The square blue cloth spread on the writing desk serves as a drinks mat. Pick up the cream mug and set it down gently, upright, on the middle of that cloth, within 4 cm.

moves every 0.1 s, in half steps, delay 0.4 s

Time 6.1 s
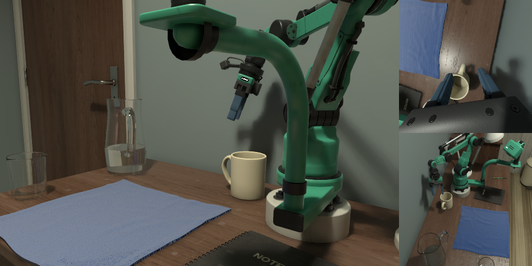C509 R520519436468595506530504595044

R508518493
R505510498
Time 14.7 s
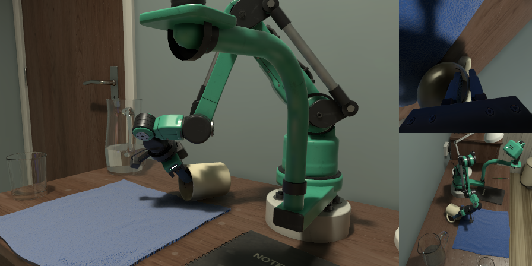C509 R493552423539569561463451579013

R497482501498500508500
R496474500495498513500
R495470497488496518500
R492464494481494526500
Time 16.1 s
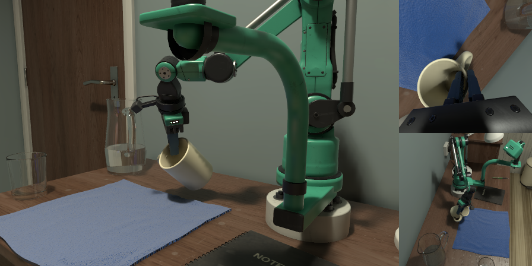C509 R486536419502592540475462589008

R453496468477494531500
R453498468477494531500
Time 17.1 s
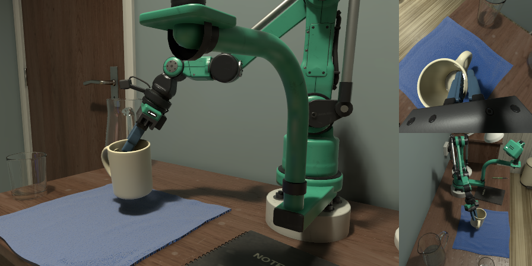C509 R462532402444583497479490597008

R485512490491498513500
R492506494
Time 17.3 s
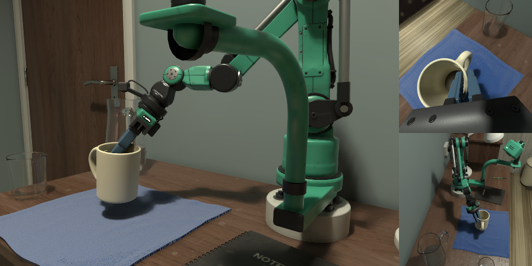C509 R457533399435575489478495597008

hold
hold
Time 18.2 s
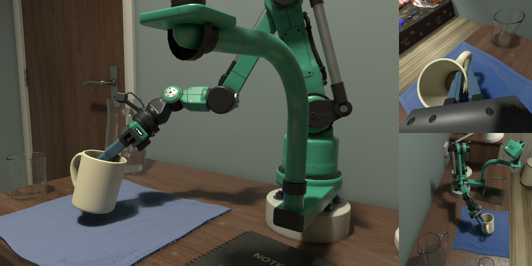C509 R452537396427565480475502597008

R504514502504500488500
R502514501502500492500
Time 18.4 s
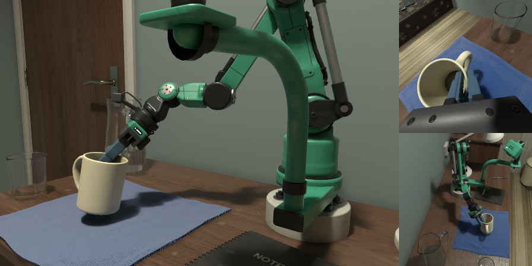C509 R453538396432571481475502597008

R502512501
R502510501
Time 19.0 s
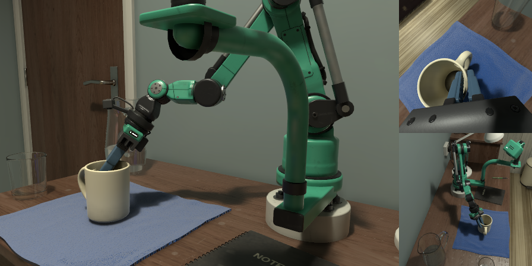C509 R454542397443581485475500597008

R500500500500500500524
hold
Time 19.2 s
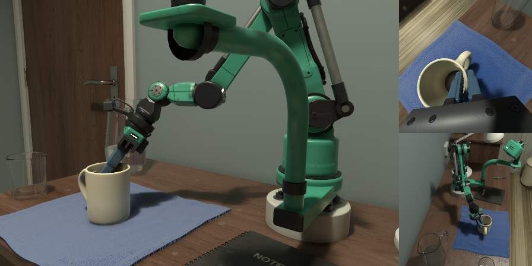C509 R454543397443581485475500597008

hold
hold
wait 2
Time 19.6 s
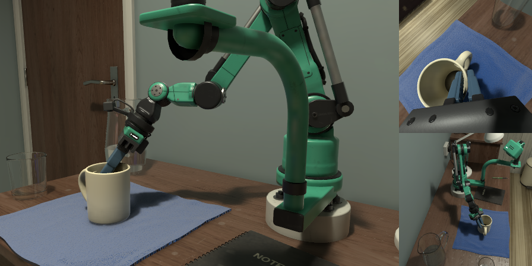C509 R454543397443581485475501597008

R500498500500500500504
R504482500
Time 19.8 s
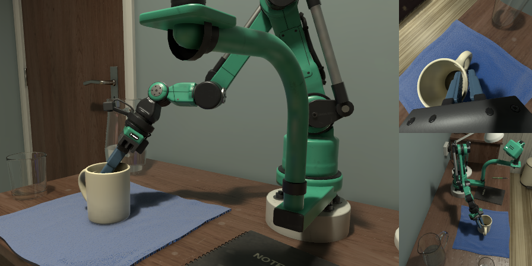C509 R454543397443581485475500597023

R511464501500500500528
R520444504
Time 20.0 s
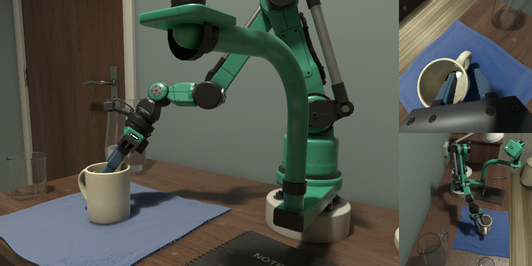C509 R454543397443581485475501597032

R530430507500500500519
R541426508
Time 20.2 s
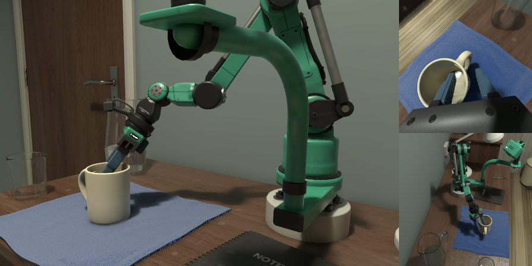C509 R454543397443581485475501597036

R545432508
R542446507
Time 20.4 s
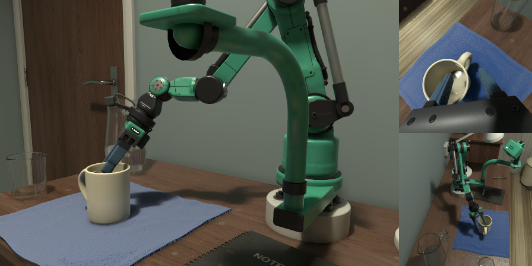C509 R455539397443581485475501597057

R533462506
R519480503
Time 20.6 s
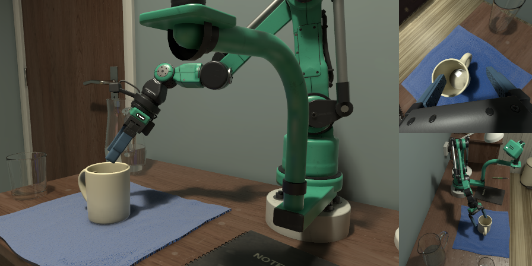C509 R458532398443581485475501597076

hold
hold
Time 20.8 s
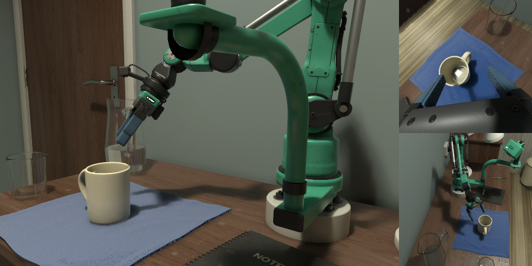C509 R463524399443581485475501597076

hold
hold
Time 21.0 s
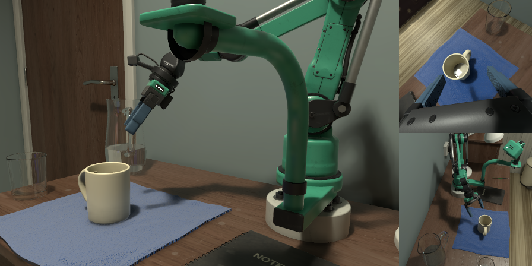C509 R466520399443581485475501597076

hold
hold
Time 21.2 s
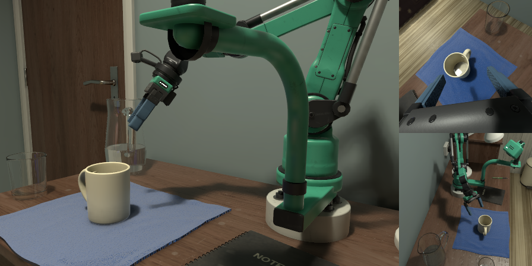C509 R467519399443581485475501597076

hold
hold
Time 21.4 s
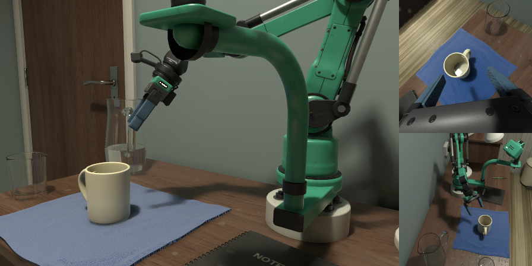C509 R467519399443581485475501597076

hold
hold
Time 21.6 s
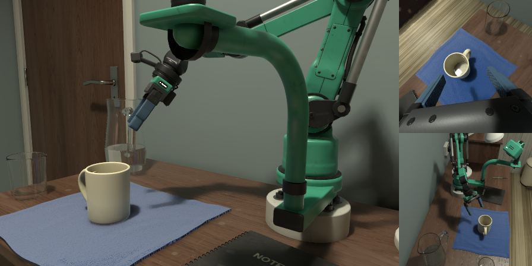C509 R467519399443581485475501597076

hold
hold
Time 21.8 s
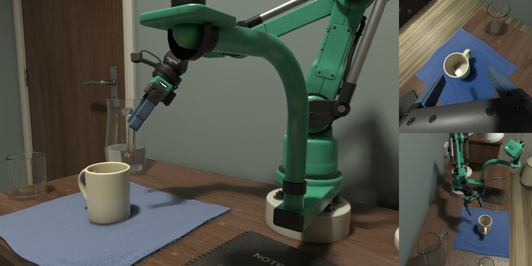C509 R467519399443581485475501597076

done
